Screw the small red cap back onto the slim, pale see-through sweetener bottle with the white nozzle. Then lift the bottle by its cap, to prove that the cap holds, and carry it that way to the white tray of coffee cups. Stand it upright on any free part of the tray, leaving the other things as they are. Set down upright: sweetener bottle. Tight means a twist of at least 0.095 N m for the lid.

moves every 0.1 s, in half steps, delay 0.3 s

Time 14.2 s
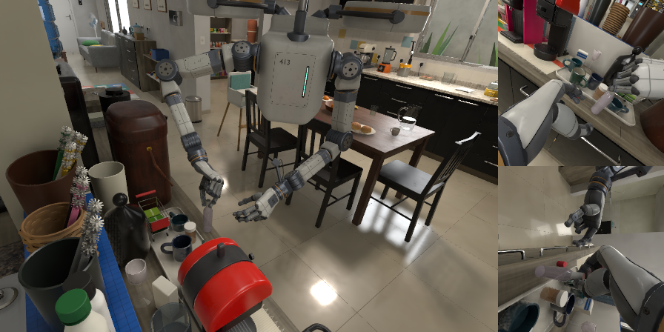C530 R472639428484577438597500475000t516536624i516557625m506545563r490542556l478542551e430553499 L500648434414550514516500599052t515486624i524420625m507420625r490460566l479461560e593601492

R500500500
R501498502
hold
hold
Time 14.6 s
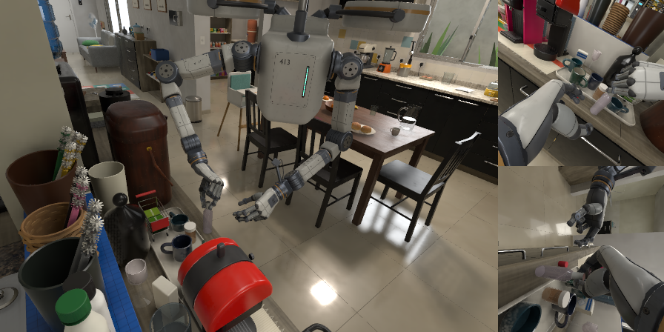C530 R472640427484576437597500475000t515536624i516557625m506545563r490542556l478542551e430553498 L500648435414550514516500599052t515486624i524420625m507420625r490460566l478461560e593601492

hold
hold
Rt502514495i503486494r500501500
R498500501t501505499i501495499r500501500
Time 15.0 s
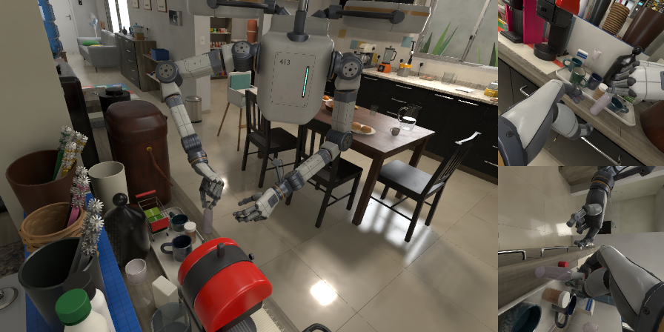C530 R472640428484577438597500475000t515536624i516557625m506545563r490542556l478542551e430553499 L500648434414550514516500599052t515486624i524420625m507420625r490460566l478461560e593601492

Rt500499500i500501500r500499500
Rt500497500i499503500r500499500
Rt500495500i499504500
Rt500488500i499512500m500500502r500499504l501498502
Rt500490500m500499507l501497503
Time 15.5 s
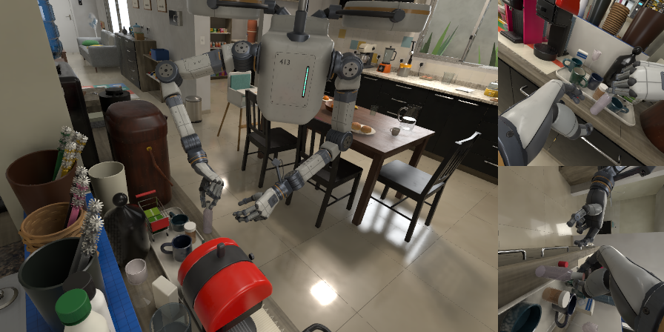C530 R472640428484577438597500475003t515534624i516559626m506545563r490542556l478542551e430553499 L500648434414550514516500599052t515486624i524420625m507420625r490460566l478461560e593601492

Rt500494500i500507500m500500506r500499507l500499504
Rm500500503l500499503
Rm500499504r500500504
R500498500m500499504l500500502
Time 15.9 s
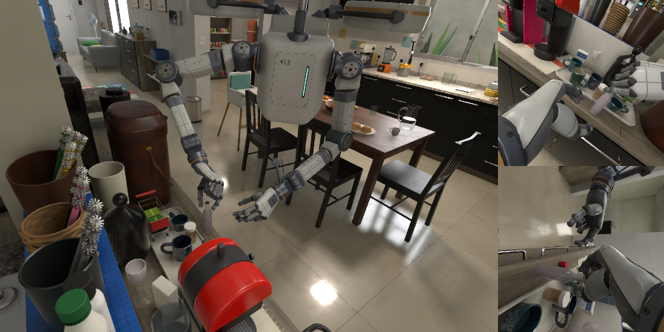C530 R472640428484577438597500475019t515523624i515571626m506544569r490541561l479539554e430553499 L500648434414550514516500599052t515486624i524420625m507420625r490460566l478461560e593601492

R500482500500498500500m500499504r500500502l500500502
R500462500
R500450500m500501502l500500502
R499450498m500501501
